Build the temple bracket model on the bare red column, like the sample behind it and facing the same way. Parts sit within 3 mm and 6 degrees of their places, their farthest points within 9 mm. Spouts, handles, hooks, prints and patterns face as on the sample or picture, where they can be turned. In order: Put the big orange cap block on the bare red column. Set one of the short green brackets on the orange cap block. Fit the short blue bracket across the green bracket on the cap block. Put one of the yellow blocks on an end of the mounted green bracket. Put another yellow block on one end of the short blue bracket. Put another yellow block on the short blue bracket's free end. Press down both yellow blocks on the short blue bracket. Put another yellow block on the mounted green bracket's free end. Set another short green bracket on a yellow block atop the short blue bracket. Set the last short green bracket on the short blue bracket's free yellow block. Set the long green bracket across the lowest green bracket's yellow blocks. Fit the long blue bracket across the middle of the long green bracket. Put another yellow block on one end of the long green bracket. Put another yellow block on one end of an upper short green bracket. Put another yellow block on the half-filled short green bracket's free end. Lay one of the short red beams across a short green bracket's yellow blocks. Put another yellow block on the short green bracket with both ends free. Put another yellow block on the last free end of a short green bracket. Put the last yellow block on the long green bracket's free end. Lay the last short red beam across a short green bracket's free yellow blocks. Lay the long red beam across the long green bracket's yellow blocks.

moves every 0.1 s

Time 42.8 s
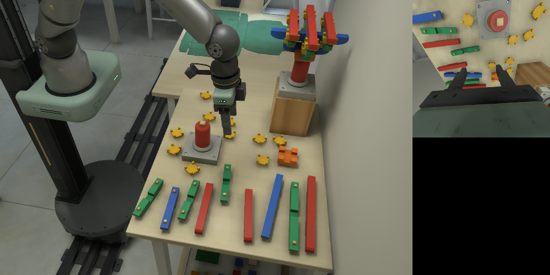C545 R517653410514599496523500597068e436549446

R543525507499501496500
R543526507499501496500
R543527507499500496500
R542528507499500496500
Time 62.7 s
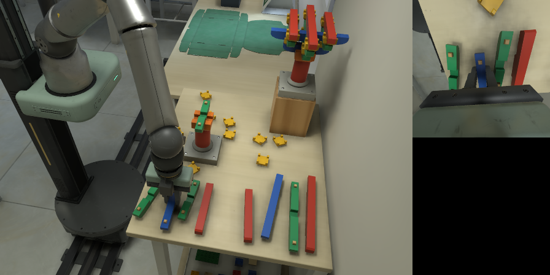C545 R476693377500600500598500482019e449568432

hold
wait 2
R499488501500499500500
R497475504500497500500
R491465513500490500500
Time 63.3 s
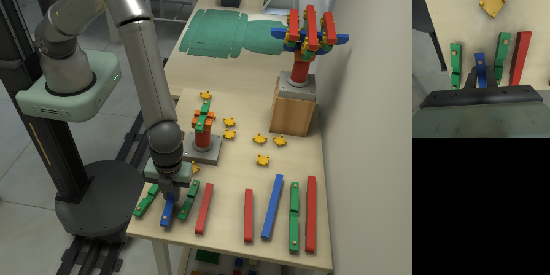C545 R476689377500600500599500484019e447565434

R486461521500482499500
R485459526500476499500
R488460528500472500500
R494460529500470500500
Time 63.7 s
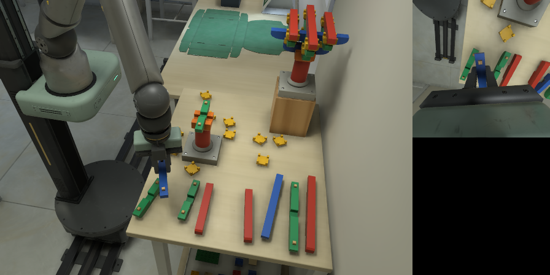C545 R470670388502600500598498519019e434549444

R500460529500470500500
R508461529500470500500
R515463529500470500500
R519465531500470501500
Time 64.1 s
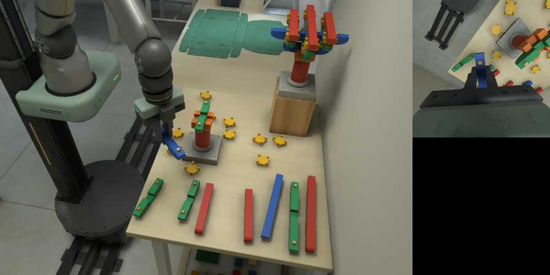C545 R473652401502600500579498562019e422539454

R523469532500470501500
R525475534500471500500
R526481537500471500500
R525490537500474501500
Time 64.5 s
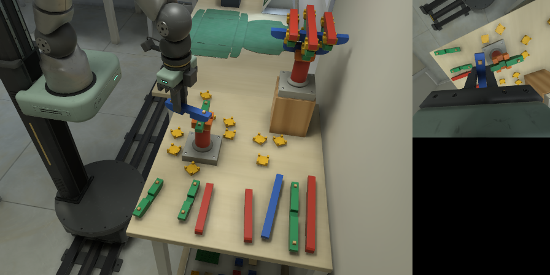C545 R483641417501600500543499590019e418536460

R522500534500478501500
R516511524500485500500
R510518514500492500500
R504518507
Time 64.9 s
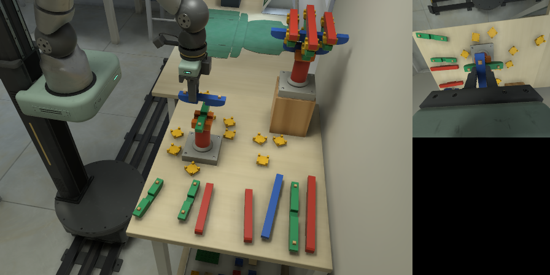C545 R490643427500600500520500598019e422538462

R501512503
R500506500
hold
hold
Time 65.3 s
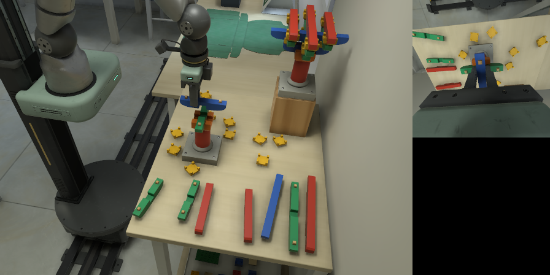C545 R491648429500600500519500598019e424539461

hold
R499509500
R499518500
R500517499
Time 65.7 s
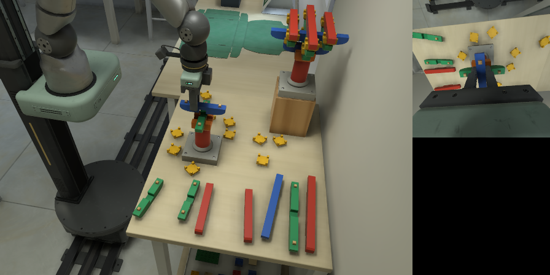C545 R491652428500600500519500598019e426539461

R500512500
R500510500
R500510500
R499511500
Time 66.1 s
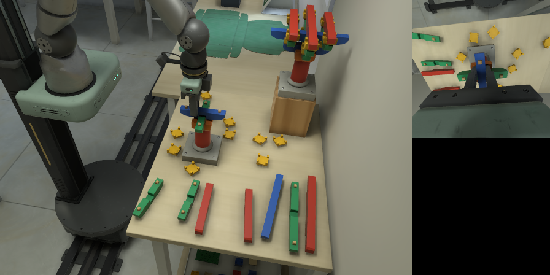C545 R491657428500600500519500598019e428541460

R499512500
R499512500
R499511500
R499507500
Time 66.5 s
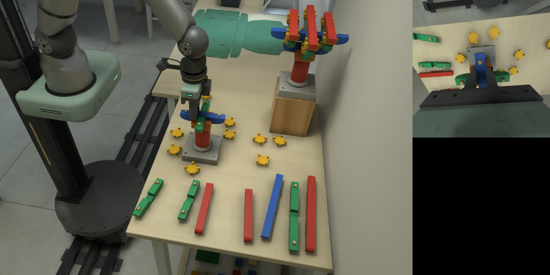C545 R491661428500600500519500598019e430542459

hold
R500502500
R500500500
hold
hold
